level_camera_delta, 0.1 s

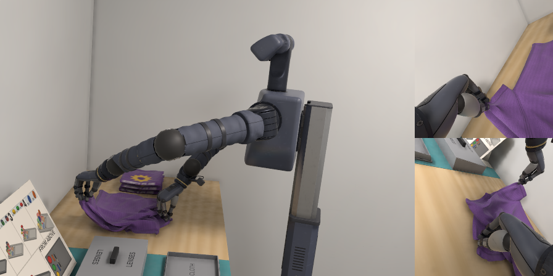R -92 714 1762, 0 100 1, -85 0 -53, 0, tips 14 40 126, 20 53 126, 4 51 126, -12 47 121, -28 49 109. L -388 615 1649, -25 96 13, 79 28 -55, 0, tips 12 -38 125, 18 -50 125, 3 -50 125, -12 -47 122, -27 -49 109. Base. Camera 1536, 2 21 98, 100 -9 0

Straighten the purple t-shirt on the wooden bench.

R515479488501496500500t503528489i499483493m501492496r500500500l500500500 L493491502496501506500t506475490i501513495m501504498r500500500l500499500
